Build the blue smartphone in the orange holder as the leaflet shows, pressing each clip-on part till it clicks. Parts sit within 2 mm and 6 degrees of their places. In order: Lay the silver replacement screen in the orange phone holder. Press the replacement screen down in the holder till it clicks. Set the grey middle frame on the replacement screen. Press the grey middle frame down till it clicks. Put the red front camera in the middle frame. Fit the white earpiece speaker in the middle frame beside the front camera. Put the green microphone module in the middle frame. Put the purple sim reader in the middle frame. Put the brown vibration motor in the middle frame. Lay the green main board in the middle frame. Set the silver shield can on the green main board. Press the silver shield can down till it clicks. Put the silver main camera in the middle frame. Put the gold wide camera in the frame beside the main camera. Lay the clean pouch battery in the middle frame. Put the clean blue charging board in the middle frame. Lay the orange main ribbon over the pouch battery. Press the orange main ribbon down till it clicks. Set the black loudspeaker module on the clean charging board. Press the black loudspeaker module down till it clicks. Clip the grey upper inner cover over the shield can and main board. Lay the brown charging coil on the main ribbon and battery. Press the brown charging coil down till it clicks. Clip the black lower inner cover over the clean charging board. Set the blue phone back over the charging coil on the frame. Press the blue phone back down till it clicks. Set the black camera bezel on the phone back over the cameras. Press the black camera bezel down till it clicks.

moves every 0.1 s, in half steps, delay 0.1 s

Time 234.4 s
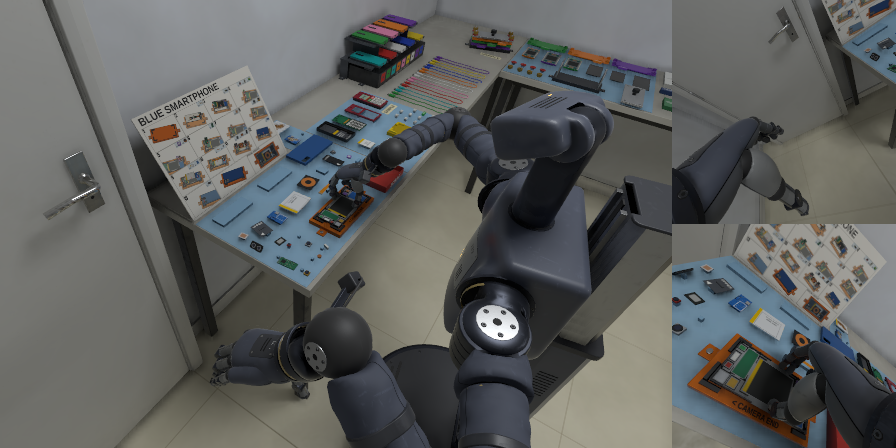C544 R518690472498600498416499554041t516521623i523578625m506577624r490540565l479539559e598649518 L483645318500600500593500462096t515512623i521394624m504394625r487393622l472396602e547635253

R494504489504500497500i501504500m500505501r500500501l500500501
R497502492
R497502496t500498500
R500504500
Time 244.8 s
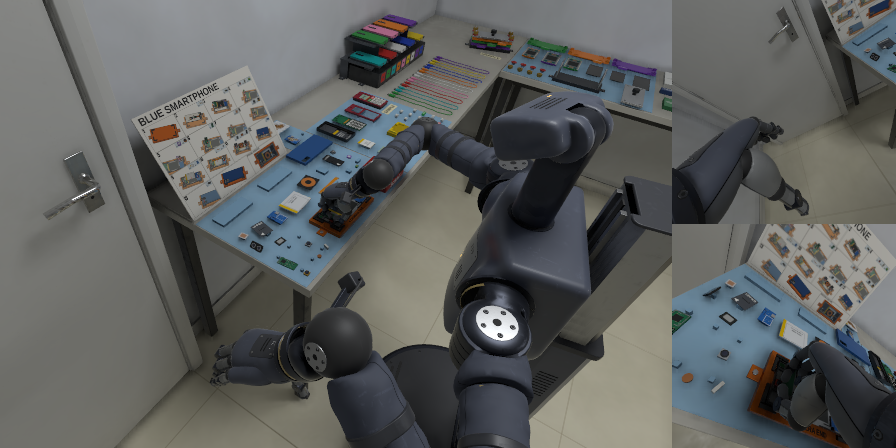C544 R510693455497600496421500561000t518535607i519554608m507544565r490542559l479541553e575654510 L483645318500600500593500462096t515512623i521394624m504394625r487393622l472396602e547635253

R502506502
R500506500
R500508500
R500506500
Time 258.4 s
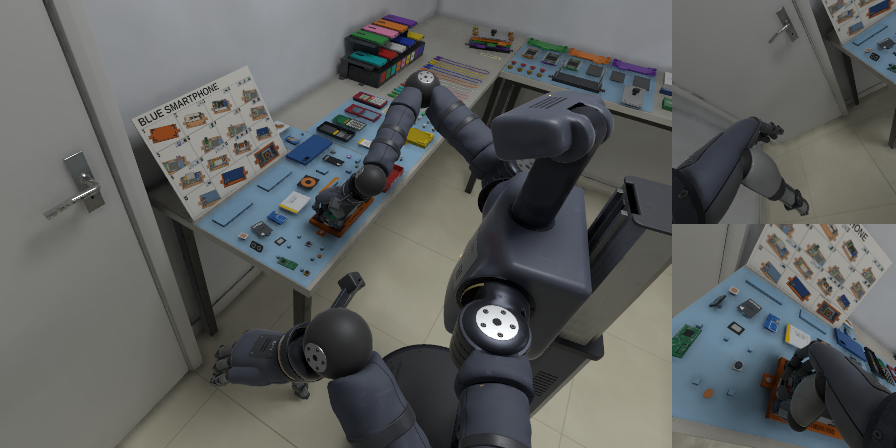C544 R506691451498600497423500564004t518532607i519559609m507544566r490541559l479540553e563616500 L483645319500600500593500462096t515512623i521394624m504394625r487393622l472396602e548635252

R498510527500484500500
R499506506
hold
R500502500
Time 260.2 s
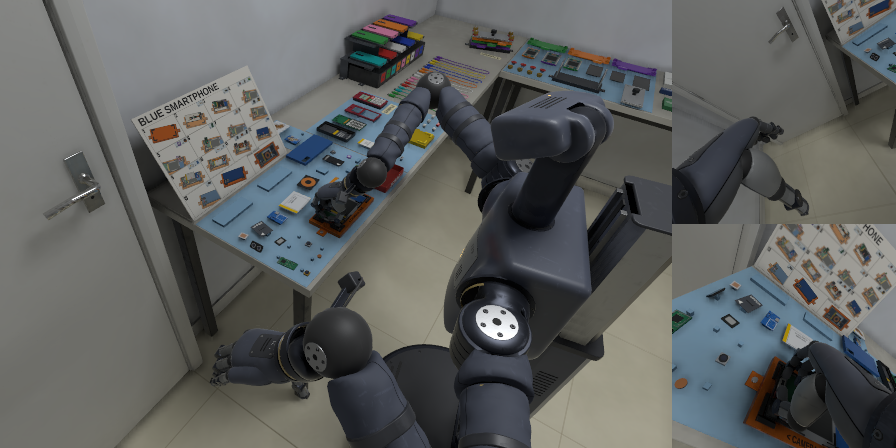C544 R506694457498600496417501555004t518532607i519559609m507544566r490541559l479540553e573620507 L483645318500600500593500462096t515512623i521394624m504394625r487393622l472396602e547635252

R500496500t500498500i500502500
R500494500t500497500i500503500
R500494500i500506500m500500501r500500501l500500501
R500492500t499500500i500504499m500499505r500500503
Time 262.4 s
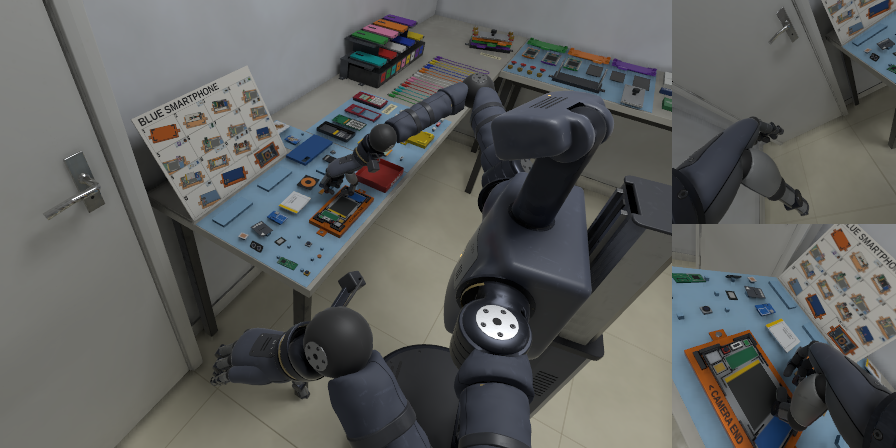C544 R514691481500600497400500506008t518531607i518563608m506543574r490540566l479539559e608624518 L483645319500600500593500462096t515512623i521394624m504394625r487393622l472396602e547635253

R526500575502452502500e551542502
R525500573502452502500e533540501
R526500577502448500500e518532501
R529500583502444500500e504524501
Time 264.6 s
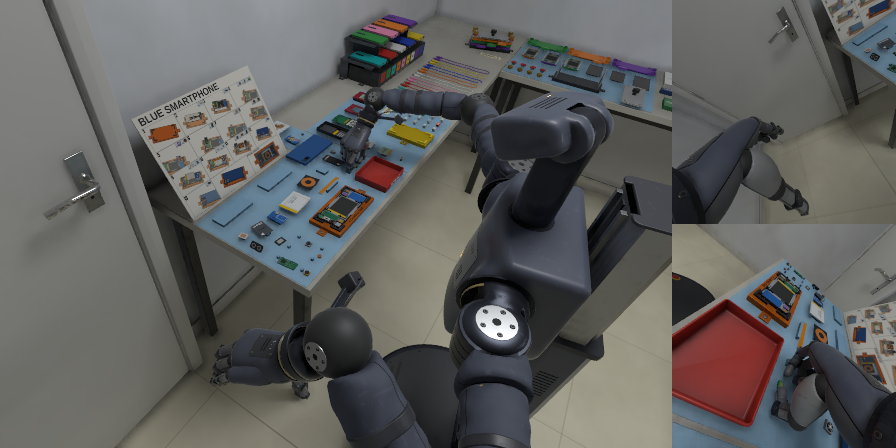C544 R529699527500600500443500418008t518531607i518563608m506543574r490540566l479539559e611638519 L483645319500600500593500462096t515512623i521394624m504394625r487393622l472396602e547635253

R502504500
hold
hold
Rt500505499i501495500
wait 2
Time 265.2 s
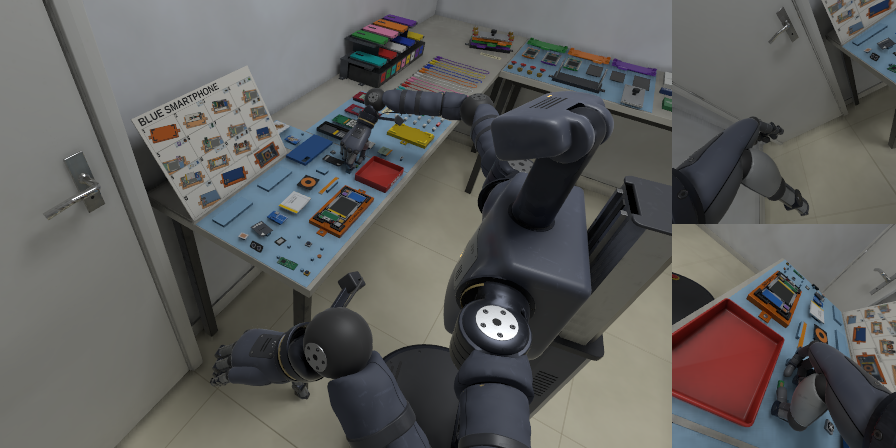C544 R529699526500600500443500418007t518531607i518563608m506543574r490540566l479539559e611638519 L483645318500600500593500462096t515512623i521394624m504394625r487393622l472396602e547635253

Ri500495500
Ri500495500
R500500500t499501501i500495500
Rt500502501i500501500
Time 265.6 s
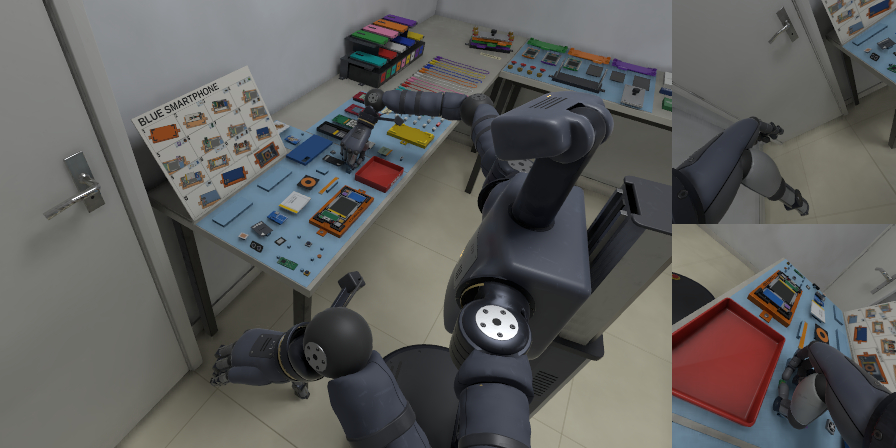C544 R529700526500600500443500418000t518536606i518556608m506543574r490540566l479539559e611638519 L483645318500600500593500462096t515512623i521394624m504394625r487393622l472396602e547635253

Rt500503501
hold
Rt500503501
Rt500503500
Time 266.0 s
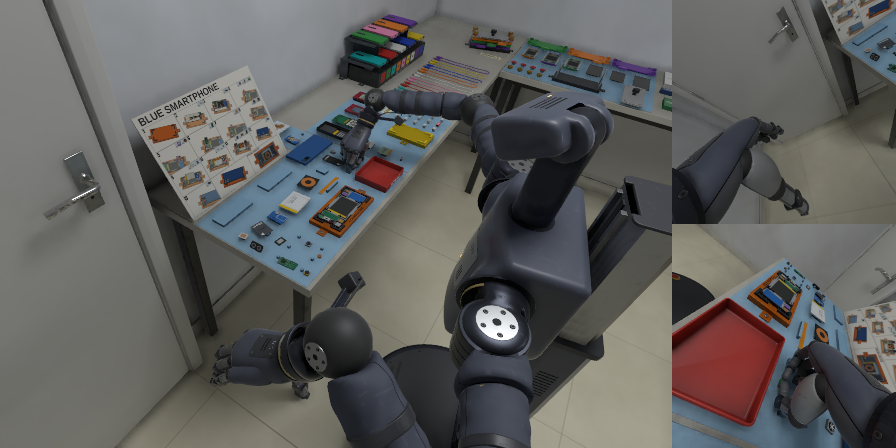C544 R529699527500600500443500418000t518539606i519557608m506543574r490540566l479539559e611638519 L483645318500600500593500462096t515512623i521394624m504394625r487393622l472396602e547635253

Rt500503500
Rt500500499i500497499
Rt500501499i501495498m500500497r500500497l500500498
hold
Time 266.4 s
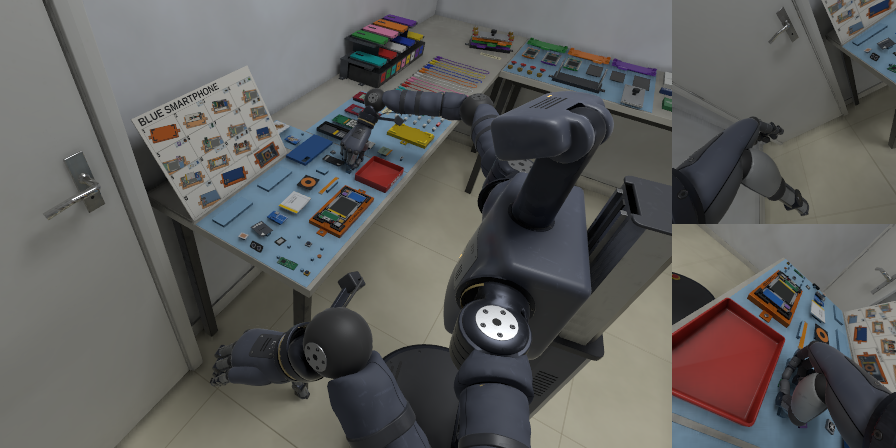C544 R529700527500600500443500418000t518542606i519557608m506543574r490540566l479539559e611638519 L483645318500600500593500462096t515512623i521394624m504394625r487393622l472396602e547635253

Rm500500497r500500497l501500497
Rm500500497r500500497
Rt500502499m500500497l501501498
Ri500498499m500500497r500500497l500500498
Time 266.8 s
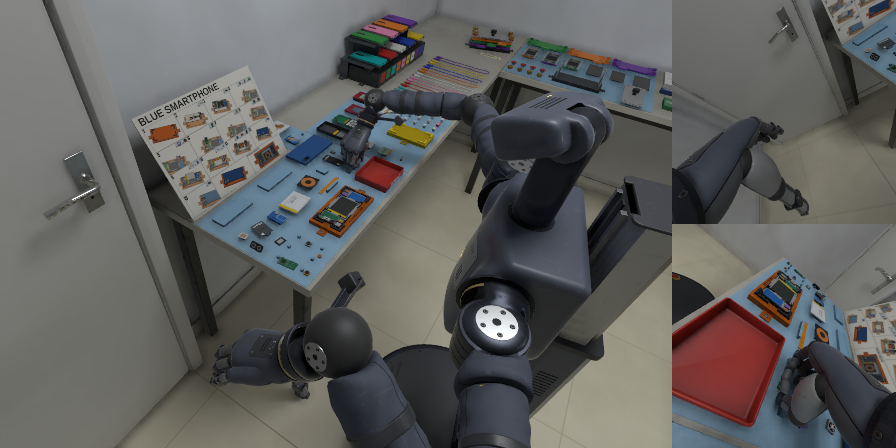C544 R529700526500600500443500418000t518542605i519554607m506544570r490540562l479539556e611638519 L483645318500600500593500462096t515512623i521394624m504394625r487393622l472396602e547635253

Rm500500497r500501498l500501498
Rr500501498
Rm500501498l500501499
R500498500r500501499
R500496500r500501499
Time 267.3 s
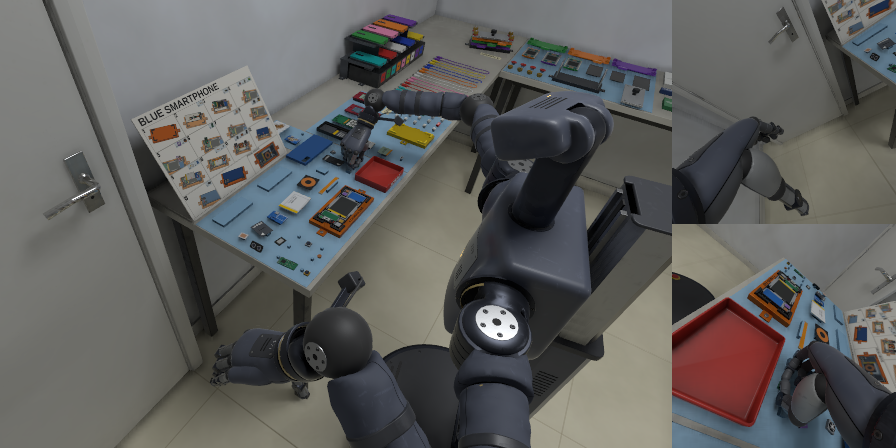C544 R529700526500600500443500418000t518542605i519554607m506544566r490541559l478541553e611638519 L483645318500600500593500462096t515512623i521394624m504394625r487393622l472396602e547635253

R500490500
R500480500
R497470494
R493462483
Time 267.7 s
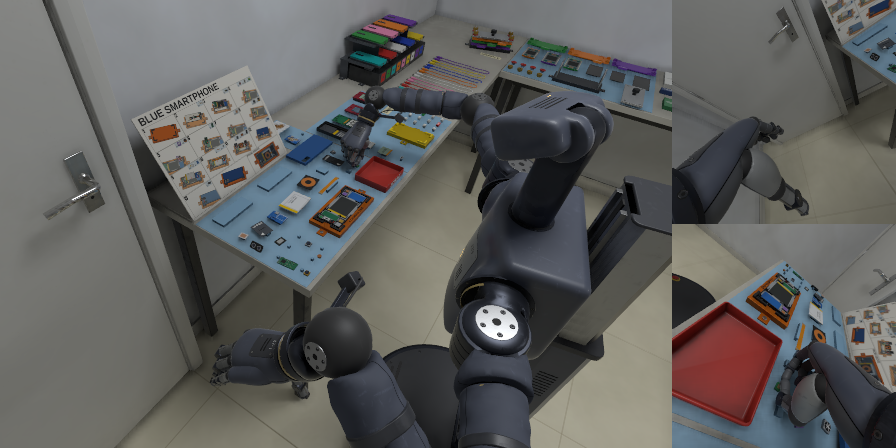C544 R529696526500600500442500418000t518542605i519554607m506545565r490542558l478541553e611638519 L483645319500600500593500462096t515512623i521394624m504394625r487393622l472396602e547635253

R484466460500500498500
R472478436e492486499
R460488411498500498500t500501500i500499499m500500501
R451496390r500500501l500500501
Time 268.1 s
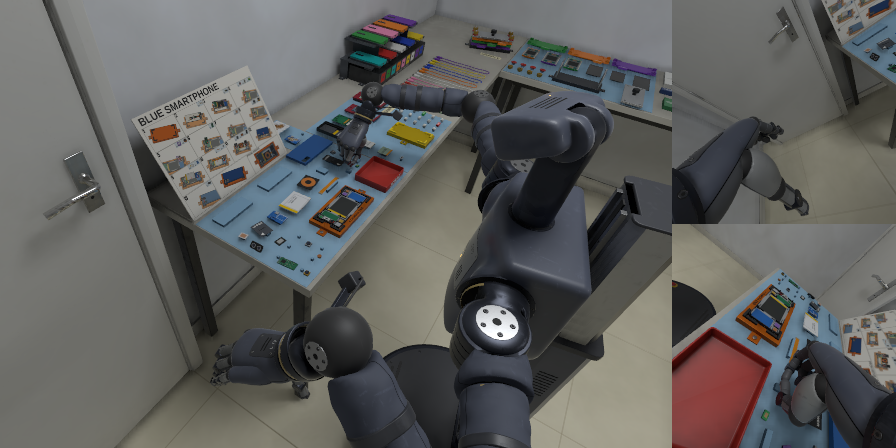C544 R525690516501600500443500418000t518542605i519554607m506545565r490542558l478541553e611636519 L483645319500600500593500462096t515512623i521394624m504394625r487393622l472396602e547635253

R446500375m500499502
R441500365498500498500r500500501l501499501e447488496
R441500363r500500501e432482492
R444500369498500498500e425480487
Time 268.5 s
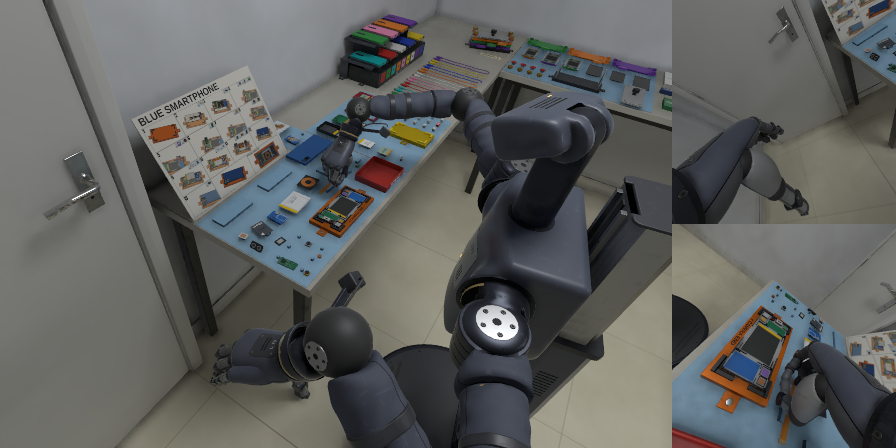C544 R513690488503600499443500418000t518542605i519554607m506544567r490542560l479540554e602634519 L483645319500600500593500462096t515512623i521394624m504394625r487393622l472396602e547635253

R450500384
R459502403
R468506426498500500500
R481508452m500500501
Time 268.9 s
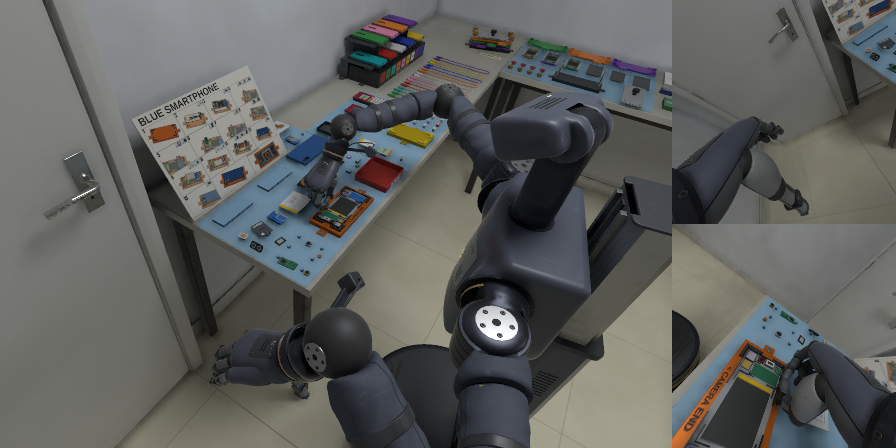C544 R503691464504600498443501418000t518542605i519554607m506544567r490542560l479540554e587631515 L483645318500600500593500462096t515512623i521394624m504394625r487393622l472396602e547635253

R488508476
R497506492
hold
hold
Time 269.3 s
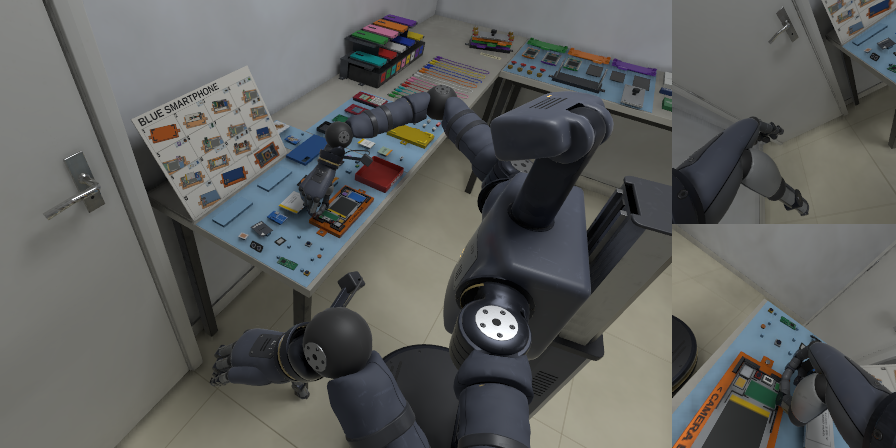C544 R501692459504600497443500418000t518542605i519554607m506543568r490542560l479540554e581631513 L483645318500600500593500462096t515512623i521394624m504394625r487393622l472396602e547635253

R500500500
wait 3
R500498500t500499500i500499500r500500501l500500501
R500494500t500496500i500502500m500500502r500500502l500500502
R500492500t500492501i499506500m500501504l500498503
R500494500t500492501i499507500m500501504r499500502l500498503
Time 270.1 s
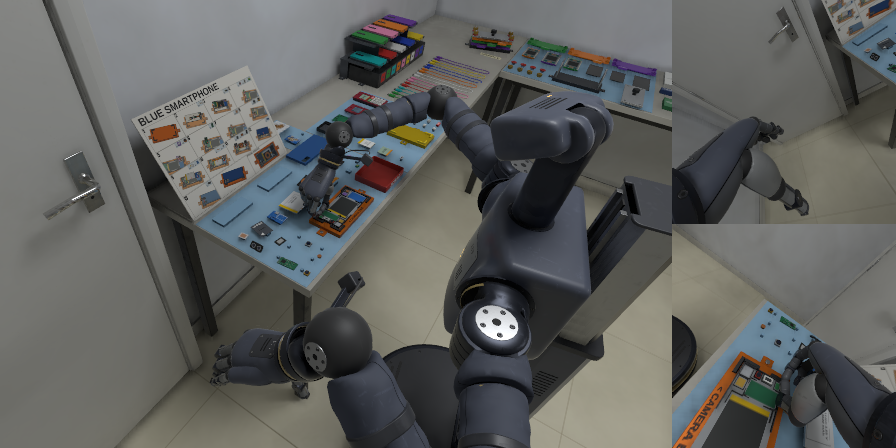C544 R501692459504600497443500418000t517541605i519555607m506543569r490541561l479540555e582631513 L483645318500600500593500462096t515512623i521394624m504394625r487393622l472396602e547635253

Rm500500502r499500502
Rm500500502r500500502l500500502
Rr500500502
Rm500500502
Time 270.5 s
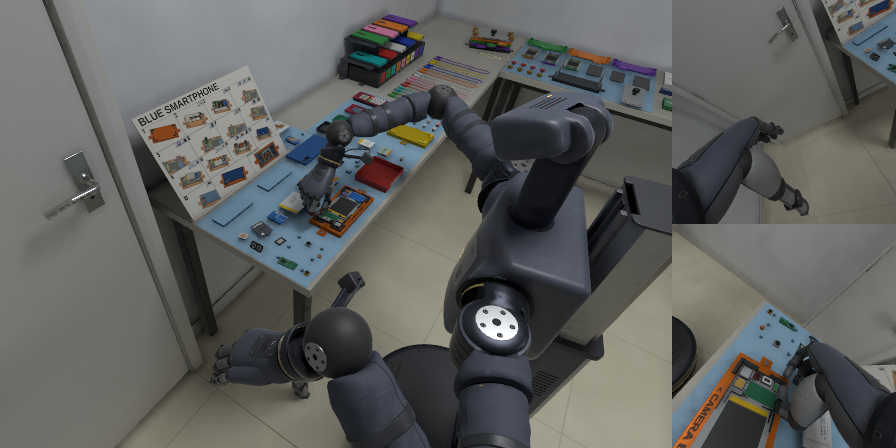C544 R501691459504600497443500418005t517533606i518562608m506544573r490541565l478538559e582631513 L483645318500600500593500462096t515512623i521394624m504394625r487393622l472396602e547635253

Rr500499501l501501501
Rr500499501
R502500502t500499500i500501500
R506500511e509496503
R512500526500502500500t500499500e521496507
R522500553e538502512
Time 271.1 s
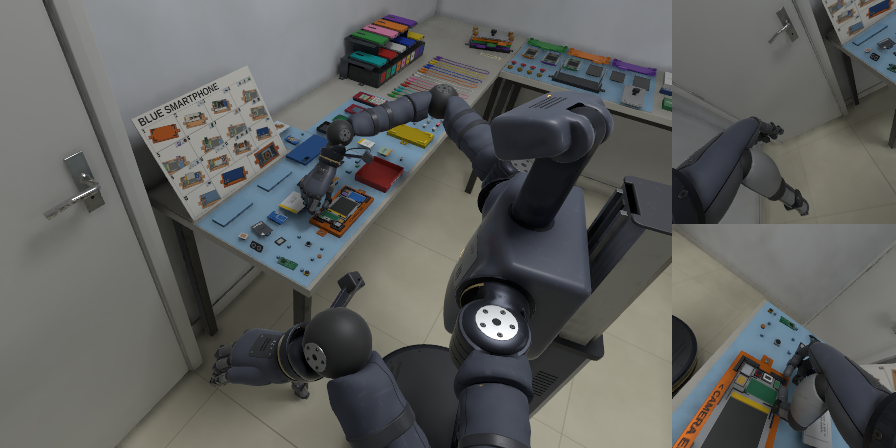C544 R501691460503600497443500418006t517532606i518563608m506544574r490540566l479539560e582631514 L483645318500600500593500462096t515512623i521394624m504394625r487393622l472396602e547635252

R534500578500504500500e557512518
R544500603500504502500e576510519
R553500621502504502500
R559500633502506502500
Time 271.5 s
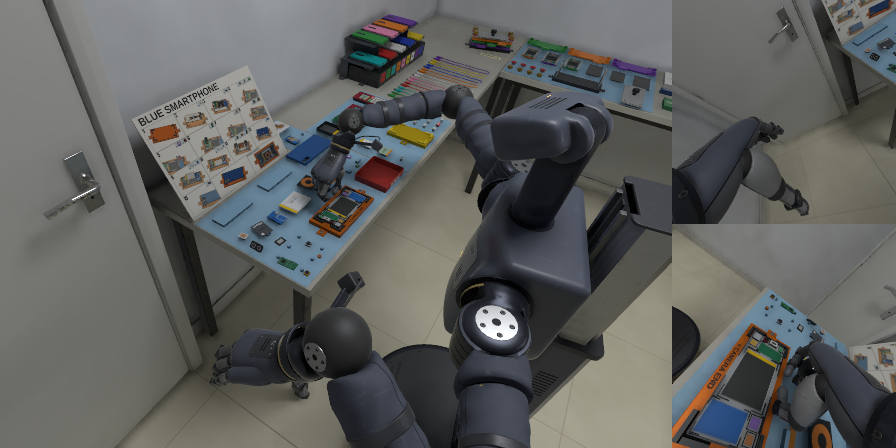C544 R509691479502600498440499420007t517532606i518563608m506544574r490540566l479539560e594632517 L483645319500600500593500462096t515512623i521394624m504394625r487393622l472396602e547635253

R561500636502506500500
R559500633502506500500e557506501
R556502625502506502500 Le500500500
R547506608502504502500
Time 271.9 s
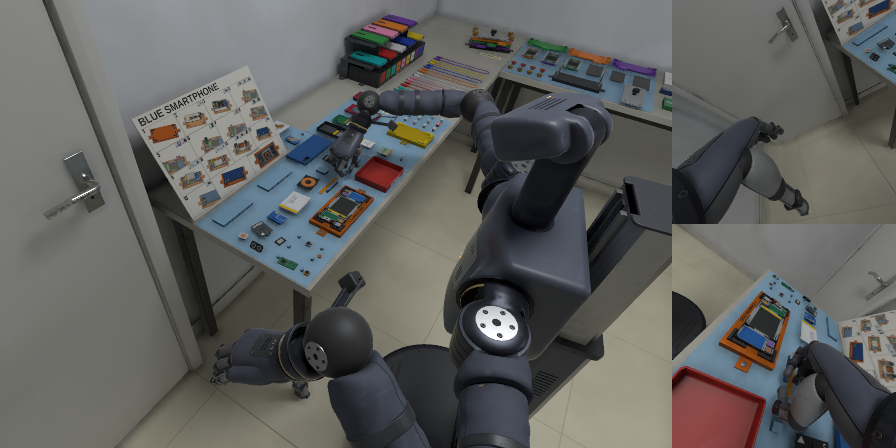C544 R522691509501600499436499423007t517532606i518563608m506544574r490540566l479539560e610635519 L483645319500600500593500462096t515512623i521394624m504394625r487393622l472396602e547636253

R538514587502504500500
R525524561
R514526536
R506522515502500500500
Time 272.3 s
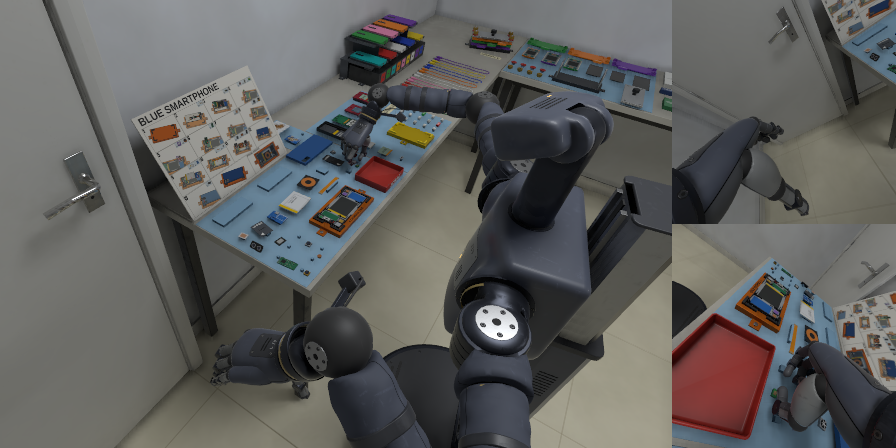C544 R529695526500600499435499424007t517532606i518563608m506544574r490540566l479539560e615637519 L483645319500600500593500462096t515512623i521394624m504394625r487393622l472396602e547635253

R501516504
R500510500
R500506500
hold
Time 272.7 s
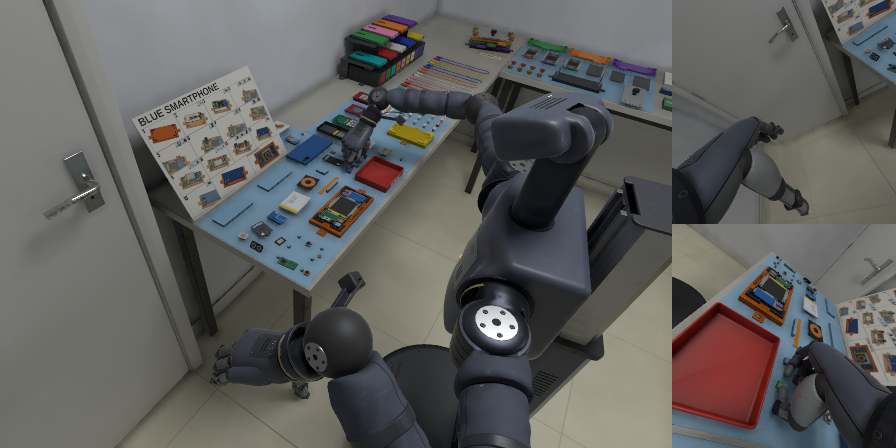C544 R530698527500600500435500424007t517532606i518563608m506544574r490540566l479539560e614638519 L483645318500600500593500462096t515512623i521394624m504394625r487393622l472396602e547635253

R500502500
hold
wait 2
R500504500500504500500
R500508500500508500500
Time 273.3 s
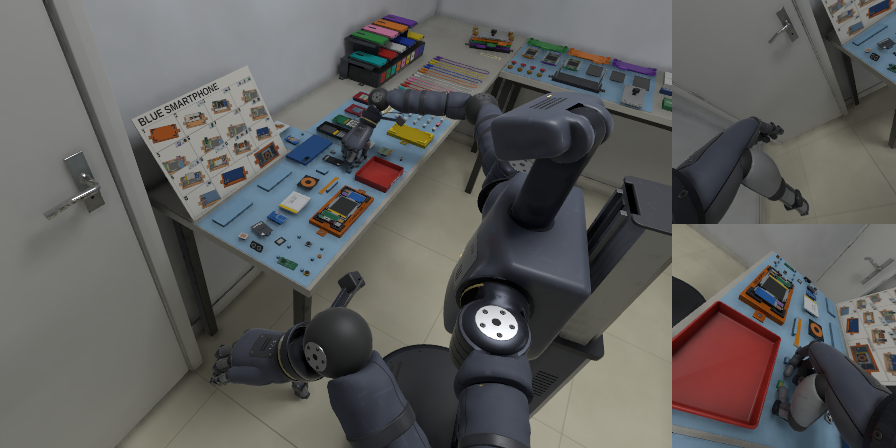C544 R530698527500600500434500424007t517532606i518563608m506544574r490540566l479539560e614638519 L483645319500600500593500462096t515512623i521394624m504394625r487393622l472396602e547635253

R500508500
R500506500
hold
hold
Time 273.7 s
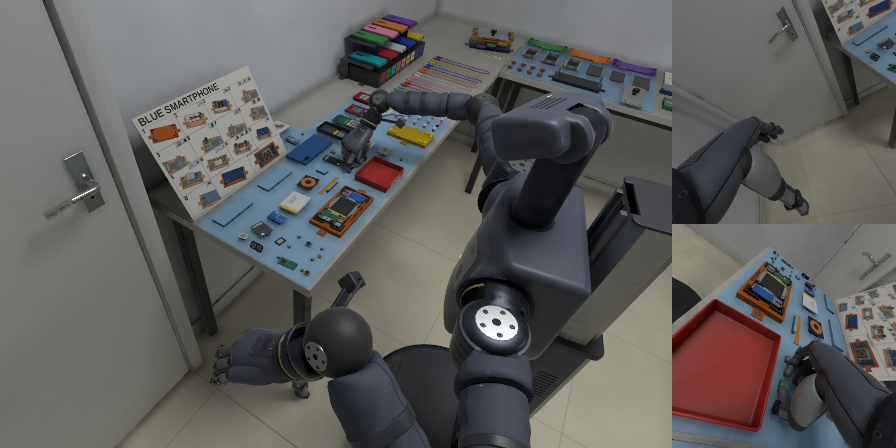C544 R530700527500600500432500427007t517532606i518563607m506544574r490540566l479539560e615638519 L483645319500600500593500462096t515512623i521394624m504394625r487393622l472396602e547635253

hold
Rt500505500i500496500
hold
Ri500495500
Ri500495500
Rt500497500i500499500
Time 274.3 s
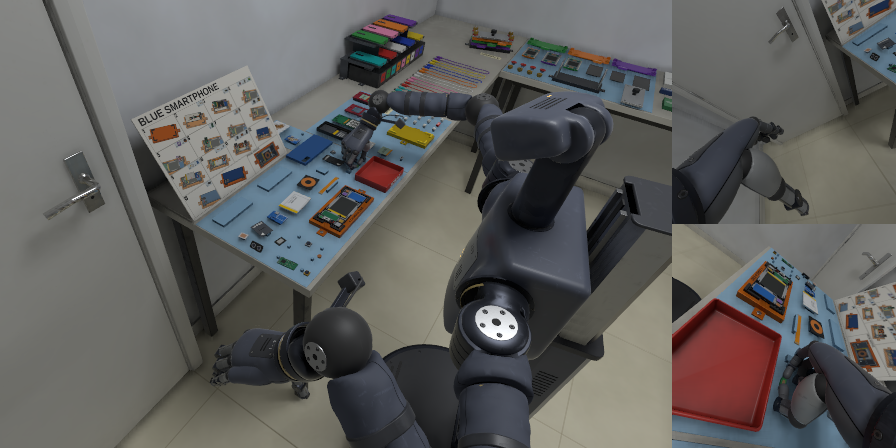C544 R530700527500600500432500427001t517536606i518559608m506544574r490540566l479539560e615638519 L483645319500600500593500462096t515512623i521394624m504394625r487393622l472396602e547635253

Rt501500498i501498498m500500498r500500498l500500498
Rt501501498m500500497r500500497l500500497
Rt500503499i500497499m500500497r500500497
Rm500500497r500500497l501500497
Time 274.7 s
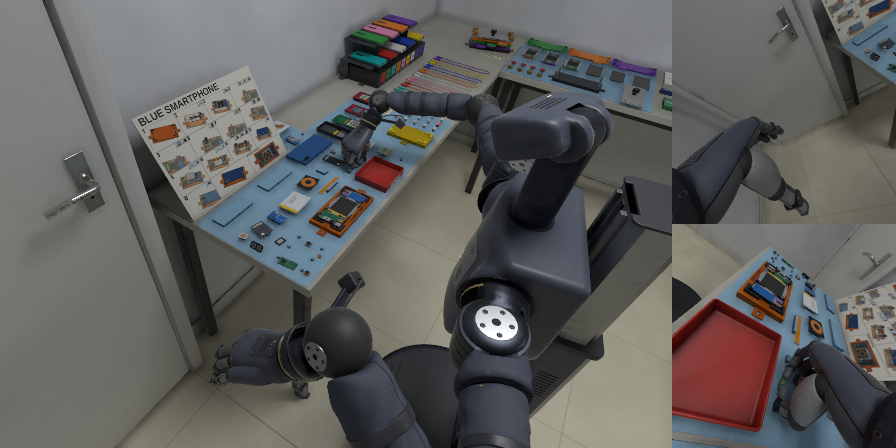C544 R530700527500600500432500427001t518534606i519558607m507544573r490540564l479539558e615638519 L483645319500600500593500462096t515512623i521394624m504394625r487393622l472396602e547635253

Ri500497499m500500497r500500497
Rt500504499m500500497l500500498
R500500500m500500497r500501498l500501498
Rm500500497r500501498
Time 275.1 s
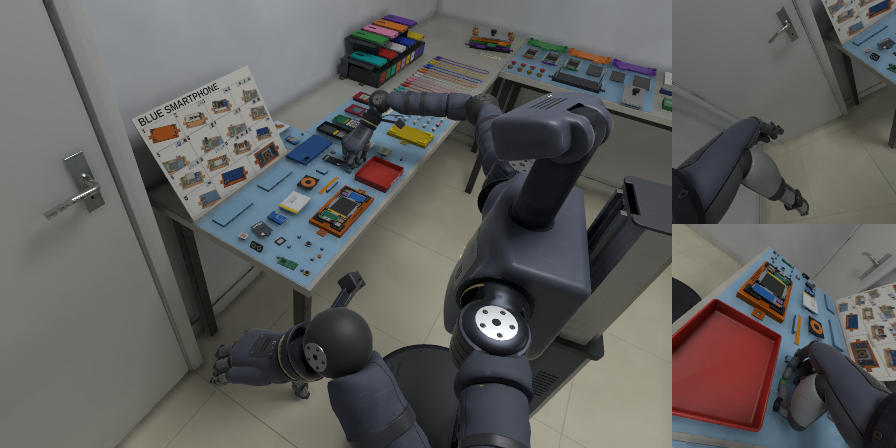C544 R530700527500600500432500427001t518535606i518557608m507544569r490540561l479539555e615638519 L483645318500600500593500462096t515512623i521394624m504394625r487393622l472396602e547635253

R500496500
R500492500i501496498r500501499l500501499
R500486500
R500484500
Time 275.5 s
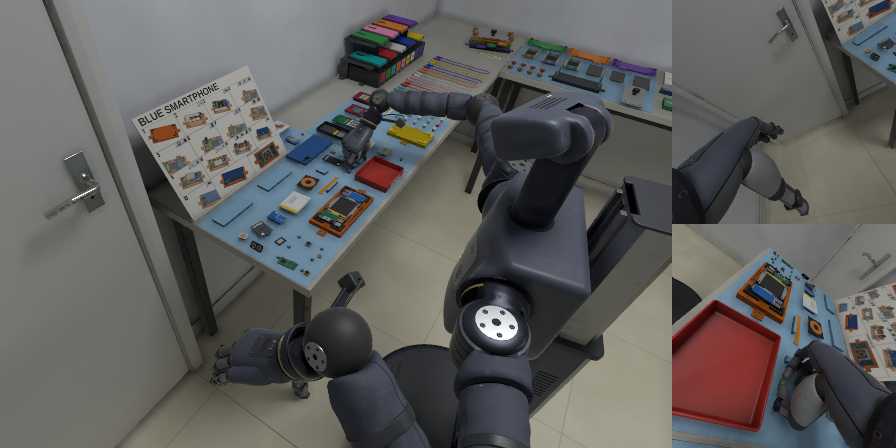C544 R530699527500600500432500427001t517535607i518558608m507544566r490541559l479540554e615638519 L483645319500600500593500462096t515512623i521394624m504394625r487393622l472396602e547635253

R500484500
R500488500
hold
hold
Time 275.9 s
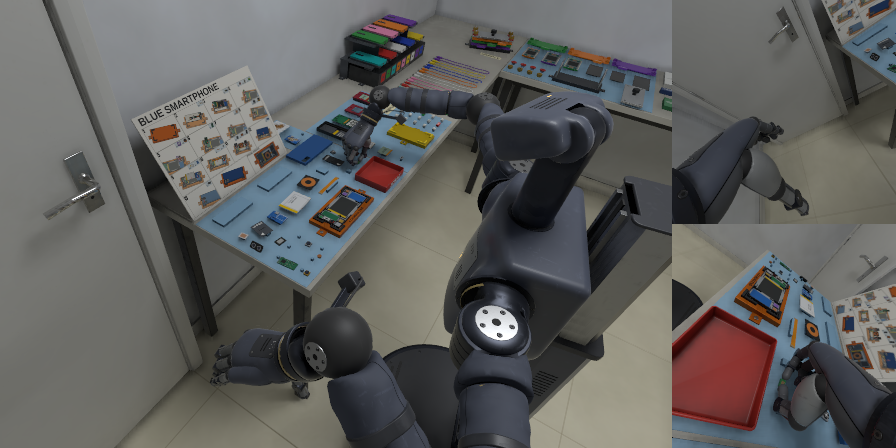C544 R530696527500600500432500427001t517535607i519557608m507544566r490542558l478541553e615637519 L483645318500600500593500462096t515512623i521394624m504394625r487393622l472396602e547635253

hold
R500494500
R500484498
R494476489
R488474474500498498500
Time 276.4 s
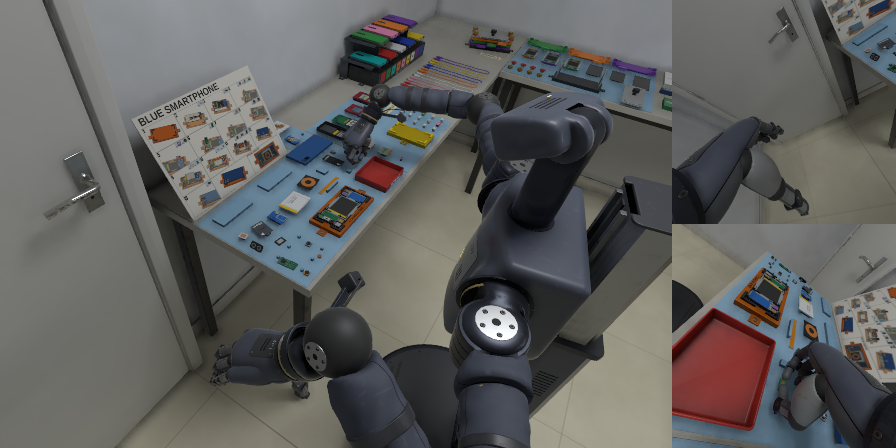C544 R530694527500600500432500427001t517535607i519557608m507544566r490542558l478541553e616637519 L483645319500600500593500462096t515512623i521394624m504394625r487393622l472396602e547635253

R478480447500496498500
R466490422498496500500
R454496398498494500500e472488500
R447500381498492498500
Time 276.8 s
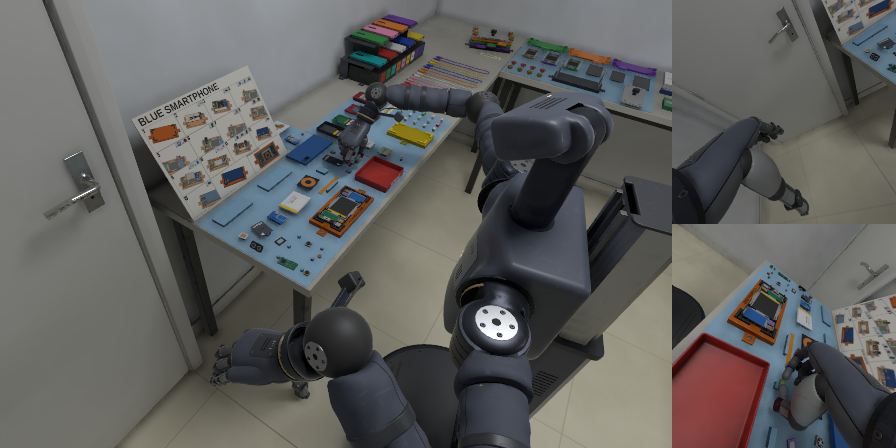C544 R525690516501600499433500425001t517535607i519557608m507544566r490542558l478541553e614636519 L483645319500600500593500462096t515512623i521394624m504394625r487393622l472396602e547635253

R442498369500492498500
R440500361498492498500
R443500365498492498500e420484490
R446500375498494498500e421478486
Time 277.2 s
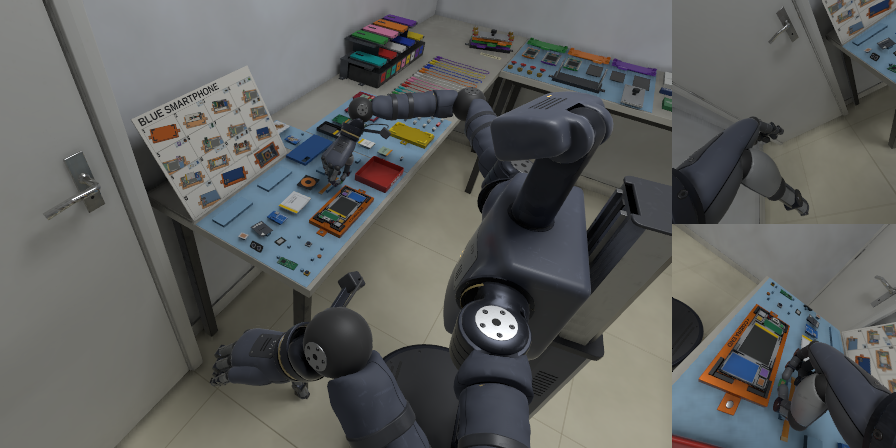C544 R513690488503600499438501421001t517535607i519557608m507544566r490542558l478541553e602634519 L483645318500600500593500462096t515512623i521394624m504394625r487393622l472396602e547635253

R453502392498494500500
R462506411498494500500
R475508439
R485508466
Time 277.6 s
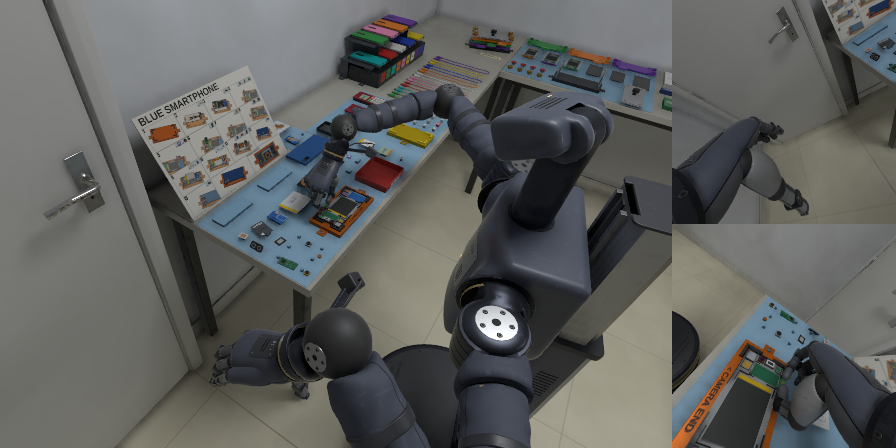C544 R503691463504600498442501418001t517535607i519557608m507544566r490542558l478541553e585631515 L483645318500600500593500462096t515512623i521394624m504394625r487393622l472396602e547635253

R494506485
R497504496
hold
hold
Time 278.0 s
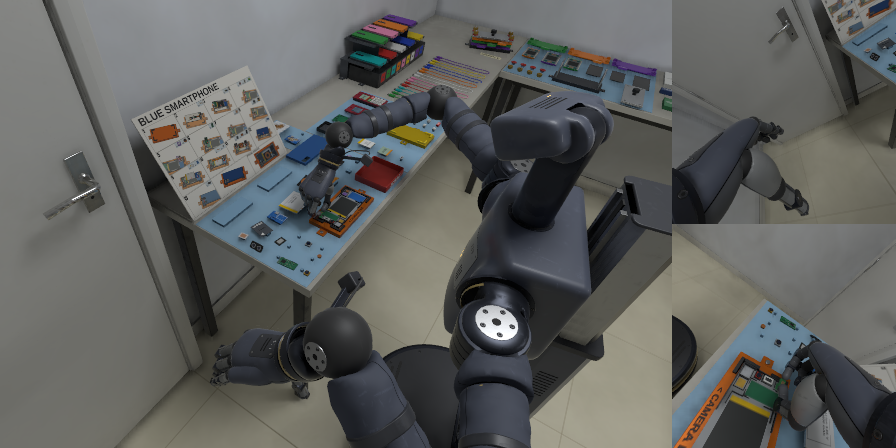C544 R501692459504600497442500418001t517535607i519557608m507544566r490542558l478541553e581631513 L483645318500600500593500462096t515512623i521394624m504394625r487393622l472396602e547635253

hold
hold
R500502500
hold
R500500500t501504497i500497499
